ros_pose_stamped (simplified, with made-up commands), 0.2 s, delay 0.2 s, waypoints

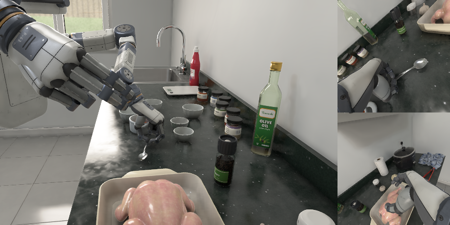R 557 -290 285, 50 56 -66, 74 -68 -1, 59, tips 14 10 124, 24 83 126, 7 83 125, -10 40 66, -21 39 59. L 486 65 13, 0 -13 -99, -100 -10 1, 0, tips 18 -39 106, 19 -55 108, 7 -45 63, -10 -43 56, -22 -42 51. Camera 731 -617 388, -25 91 -35, 96 27 3
right_pose: {position: {x: 0.5566, y: -0.2904, z: 0.2851}, orientation: {x: -0.835, y: -0.365, z: -0.376, w: 0.169}}
right_gripper: {position: 0.0585}
right_thumb: {thumb_x: 0.0145, thumb_y: 0.0098, thumb_z: 0.1241}
right_index: {index_x: 0.0238, index_y: 0.0833, index_z: 0.1255}
right_middle: {middle_x: 0.0067, middle_y: 0.0835, middle_z: 0.1251}
right_ring: {ring_x: -0.0097, ring_y: 0.0402, ring_z: 0.0658}
right_little: {little_x: -0.0215, little_y: 0.0391, little_z: 0.0593}
left_pose: {position: {x: 0.4862, y: 0.0652, z: 0.0135}, orientation: {x: 0.739, y: -0.670, z: 0.046, w: 0.047}}
left_gripper: {position: 0.0000}
left_thumb: {thumb_x: 0.0176, thumb_y: -0.0388, thumb_z: 0.1065}
left_index: {index_x: 0.0190, index_y: -0.0555, index_z: 0.1076}
left_middle: {middle_x: 0.0067, middle_y: -0.0451, middle_z: 0.0633}
left_ring: {ring_x: -0.0100, ring_y: -0.0425, ring_z: 0.0558}
left_little: {little_x: -0.0222, little_y: -0.0416, little_z: 0.0509}

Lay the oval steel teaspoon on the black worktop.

right_pose: {position: {x: 0.5568, y: -0.2905, z: 0.2851}, orientation: {x: -0.836, y: -0.364, z: -0.375, w: 0.169}}
right_gripper: {position: 0.0582}
right_thumb: {thumb_x: 0.0146, thumb_y: 0.0087, thumb_z: 0.1241}
right_index: {index_x: 0.0237, index_y: 0.0831, index_z: 0.1255}
right_middle: {middle_x: 0.0067, middle_y: 0.0840, middle_z: 0.1251}
right_ring: {ring_x: -0.0097, ring_y: 0.0406, ring_z: 0.0659}
right_little: {little_x: -0.0207, little_y: 0.0389, little_z: 0.0590}
left_pose: {position: {x: 0.4864, y: 0.0658, z: -0.0036}, orientation: {x: 0.739, y: -0.670, z: 0.047, w: 0.047}}
left_thumb: {thumb_x: 0.0184, thumb_y: -0.0439, thumb_z: 0.1033}
left_index: {index_x: 0.0198, index_y: -0.0505, index_z: 0.1051}
left_middle: {middle_x: 0.0067, middle_y: -0.0452, middle_z: 0.0633}
left_ring: {ring_x: -0.0101, ring_y: -0.0426, ring_z: 0.0554}
left_little: {little_x: -0.0218, little_y: -0.0418, little_z: 0.0517}
